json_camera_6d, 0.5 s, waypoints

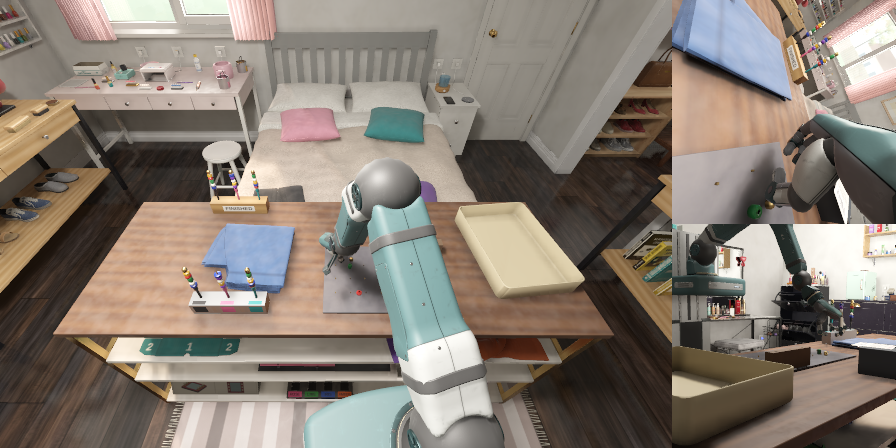R -4 105 1009, 24 54 81, -61 -57 56, 12, tips 17 28 106, 18 66 107, 6 43 74. Base. Head -8 47. Camera 1680, 0 -70 -72
{"arm": {"position": [-0.004, 0.105, 1.009], "rotation": [-0.759, 0.622, -0.193, -0.607, -0.567, 0.557], "gripper": 0.012, "thumb": [0.017, 0.028, 0.106], "index": [0.018, 0.066, 0.107], "middle": [0.006, 0.043, 0.074]}, "base": [0.000, 0.000, 0.000], "head": [-0.140, 0.812]}

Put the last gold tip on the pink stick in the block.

{"arm": {"position": [0.059, 0.111, 1.046], "rotation": [-0.777, 0.618, -0.121, -0.562, -0.593, 0.576], "gripper": 0.012, "thumb": [0.017, 0.028, 0.107], "index": [0.017, 0.066, 0.107], "middle": [0.006, 0.044, 0.074]}, "base": [0.000, 0.000, 0.000], "head": [-0.140, 0.812]}
